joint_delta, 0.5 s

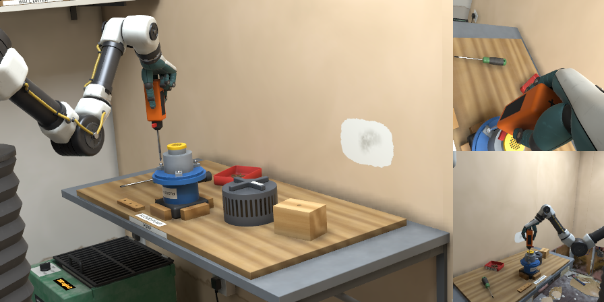R joints 42 4 100 11 -105 -5, 573 -230 317, 0 2 -100, 98 18 0, 35, tips 15 21 124, 24 71 126, 6 71 126, -10 43 56, -22 42 51. Torso joints 449. Base. Camera -1112 -1277 640, 87 44 -23, 43 -90 -7

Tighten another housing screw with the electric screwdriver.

R469500492497540502485t504542483i497477493m499478491r500499500l500500500 B500500500
